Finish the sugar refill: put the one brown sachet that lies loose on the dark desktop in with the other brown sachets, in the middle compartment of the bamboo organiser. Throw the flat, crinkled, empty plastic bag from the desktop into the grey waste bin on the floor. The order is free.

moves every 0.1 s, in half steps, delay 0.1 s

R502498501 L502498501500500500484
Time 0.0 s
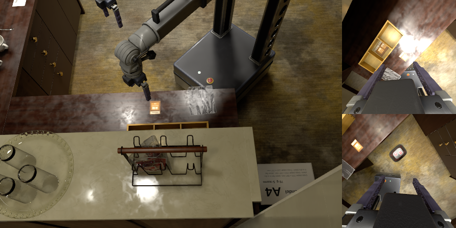C566 R418751472500600500429500570080e435688490 L450751383500600500429500570080e468688401

L501498505496496500500
L503498511490488501500
L506496517485480503500
L507494520480474502500
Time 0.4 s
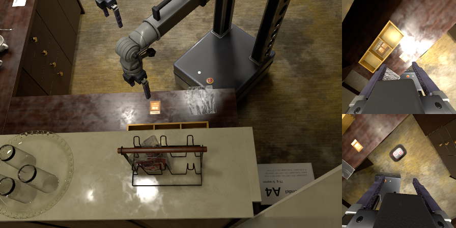C566 R418751472500600500429500570080e435688490 L451751384500600495424503565069e468688404

L507492520478472501500
L506490522477472503500
L508488523478474506500
L508486523478474506500
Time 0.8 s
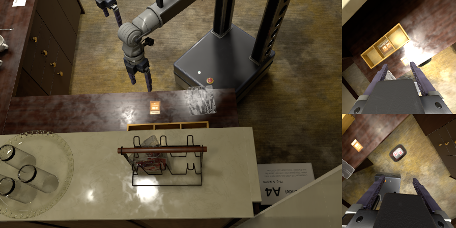C566 R418751472500600500429500570080e435688489 L452750389500598479412510547064e470688417

L509484521479474509500
L507484520479474509500
L509482521479474509500
L506480522478474510500
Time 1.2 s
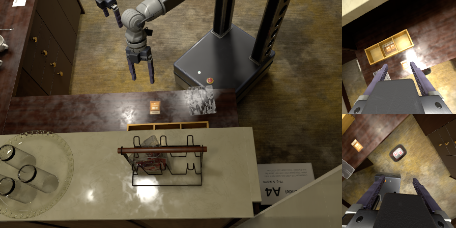C566 R418751472500600500429500570080e435688489 L454747393500593464404511527064e473688430

L506478522477474512500
L506476522479476513500
L508476518480478511500
L506478517482482511500
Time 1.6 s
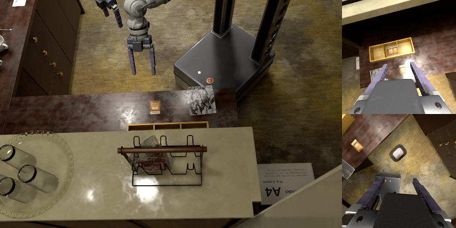C566 R418751472500600500429500570080e435688489 L455743398500586449400505507064e475688443

L505484512488488509500
L503492506494494506500
L502496501
R500498500
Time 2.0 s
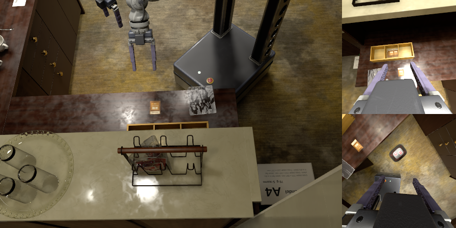C566 R418751472500600500429500570080e435688489 L456740400500582443400500499064e477688449

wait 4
L502498501
hold
hold
L502498501
R502502501 L502502501
R502510501e500512500 L502510501e497512501
R500520500e500522500 L500518500e497522501
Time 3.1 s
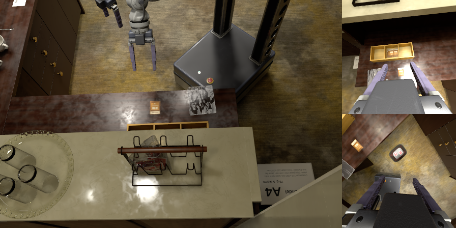C566 R418752472500600500429500570080e435690490 L456741400500582443400500499064e477690449

R500526500e500528500 L500526500e497528501
R502534501e500536500 L500534500e497536501
R502542501e502542501 L502540501e498542499
R500548500e500544500 L502548501e499544497
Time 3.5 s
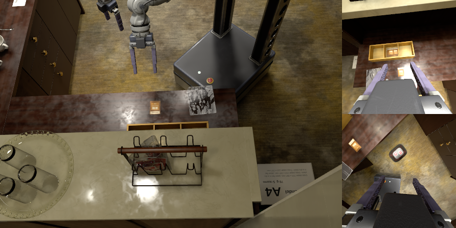C566 R418757472500600500429500570080e435695490 L455746400500582443400500499064e477695449

R500554500e500544500 L502554501e497544494
R502556501e500544500 L500554500498498499500e497544494
R502556501e500544500 L500552500e498544496
R500554500e500544500 L502548501496500500500e500544500
